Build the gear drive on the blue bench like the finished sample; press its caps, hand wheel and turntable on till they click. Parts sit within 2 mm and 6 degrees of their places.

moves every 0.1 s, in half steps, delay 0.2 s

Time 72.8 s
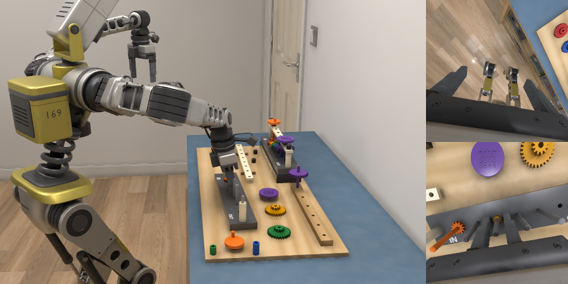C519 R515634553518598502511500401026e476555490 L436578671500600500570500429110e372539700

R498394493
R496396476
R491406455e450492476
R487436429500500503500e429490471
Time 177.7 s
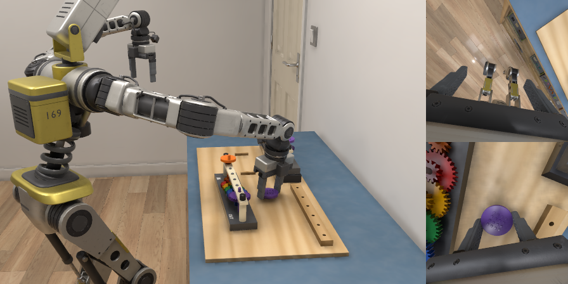C519 R542642555490598514580500560056e492567504 L436578671500600500570500429110e372539699

R483440477500494500500
R471434460500492500500
R460436447500488500500
R453442436500486500500
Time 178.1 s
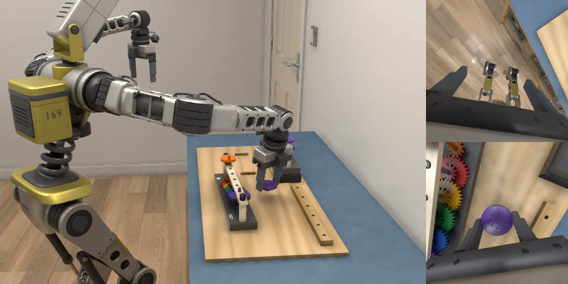C519 R539631551490598514578499562056e487563498 L436578671500600500570500429110e372539699

R449450432499484502500
R447458431499484502500e436478458
R449464432502486501500e435484463
R453474436502486501500
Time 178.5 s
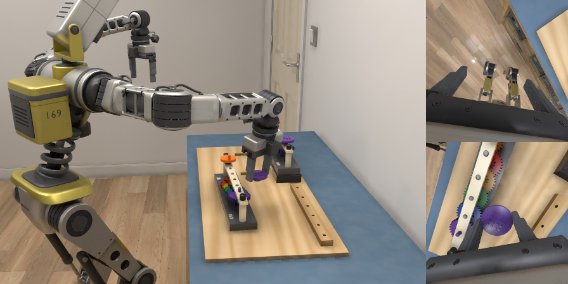C519 R529619537489599512571500570056e474557489 L436578671500600500570500429110e372539699

R459486445499488502500
R474504465499492502500
R486514482
R496512492
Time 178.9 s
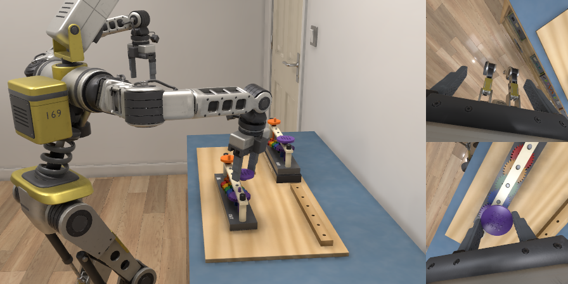C519 R519614525487598512565500576056e463554484 L436578671500600500570500429110e372539699

hold
R500500500
hold
hold
